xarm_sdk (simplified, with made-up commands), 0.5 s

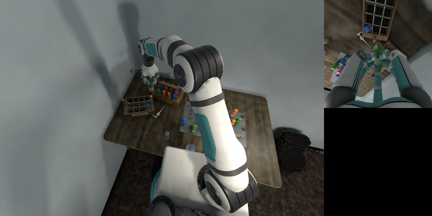R 574 393 275, 0 0 -100, 92 -39 0, 18, tips 0 -16 147, 16 -5 146, 10 15 147, -10 14 147, -16 -5 147. Base. Camera 9 203 923, 51 10 -86, 20 -98 0
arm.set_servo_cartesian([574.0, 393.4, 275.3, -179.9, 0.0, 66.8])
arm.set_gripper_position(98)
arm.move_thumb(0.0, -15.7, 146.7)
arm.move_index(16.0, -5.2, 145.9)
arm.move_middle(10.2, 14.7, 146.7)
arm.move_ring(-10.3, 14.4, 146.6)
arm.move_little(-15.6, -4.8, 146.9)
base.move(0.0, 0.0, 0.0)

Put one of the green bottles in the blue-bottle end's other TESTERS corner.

arm.set_servo_cartesian([582.2, 442.9, 213.9, -180.0, -0.2, 53.3])
arm.set_gripper_position(20)
arm.move_thumb(0.0, -1.9, 138.9)
arm.move_index(0.2, 0.5, 136.0)
arm.move_middle(-2.8, -0.3, 135.7)
arm.move_ring(0.6, -1.5, 136.3)
arm.move_little(3.2, 1.1, 135.8)
base.move(0.0, -0.1, 0.0)
